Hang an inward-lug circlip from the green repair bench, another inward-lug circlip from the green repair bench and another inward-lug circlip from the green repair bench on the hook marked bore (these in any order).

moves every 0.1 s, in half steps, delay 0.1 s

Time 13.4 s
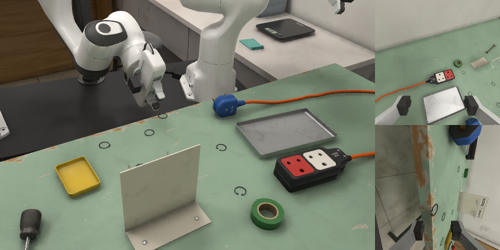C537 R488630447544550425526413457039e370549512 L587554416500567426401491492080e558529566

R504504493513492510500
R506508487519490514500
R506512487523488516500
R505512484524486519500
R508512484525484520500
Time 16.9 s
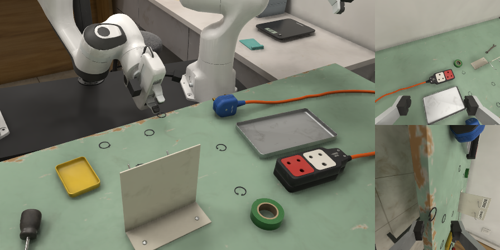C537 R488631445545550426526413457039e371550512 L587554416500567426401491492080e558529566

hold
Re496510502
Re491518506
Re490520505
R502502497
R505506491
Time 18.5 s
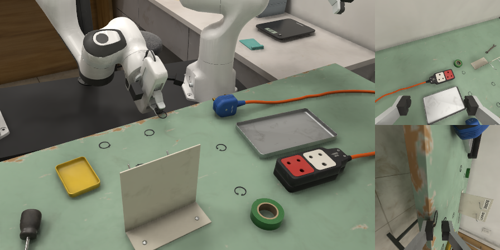C537 R489632443544550426526413457001e372555513 L587554416501567426401491492080e558529566

hold
hold
R497486489505500503500
R494470475510500506500
R492456460515500509500
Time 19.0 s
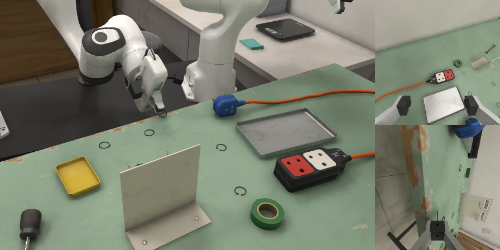C537 R489630441544552427527415455000e372553512 L587554416501567426401491492080e558529566

R491448450521500512500
R492444437526500516500
R493448426529502518500
R498458422531502519500
R504466420532502517500
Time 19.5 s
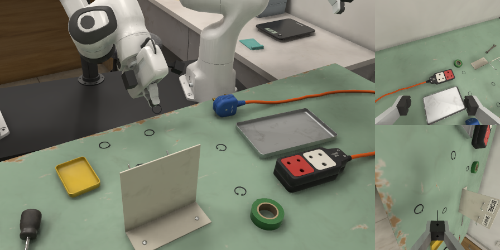C537 R487616425535573441538432438000e382523496 L587554416501567426401492491080e558529566

R511474420532502517500
R513480421531502519500
R513484421531500519500
R513486421530500516500
R515486420530502516500e522482399
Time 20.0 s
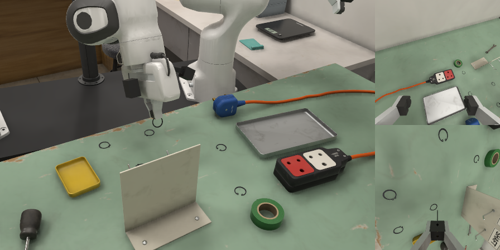C537 R489611403520592466548461421000e392500459 L586554416501567426401492491080e558529566

R516484423530502516500e526496427
R513486428527500517500
R510488434524500515500
R508492451520500510500
R506496466513502506500
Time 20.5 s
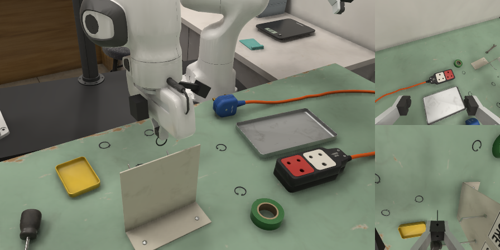C537 R493607384505599491552490415000e400499441 L587554416501567426401492491080e558529566

R501498482505502503500
R501500494502500501500
hold
hold
hold
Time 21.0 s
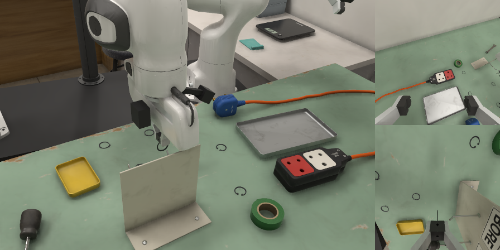C537 R494607380503600496552495415000e404501439 L587554416501567426401491491080e558529566

R505500491
R510500483
R515502479
R514502481
R515502483
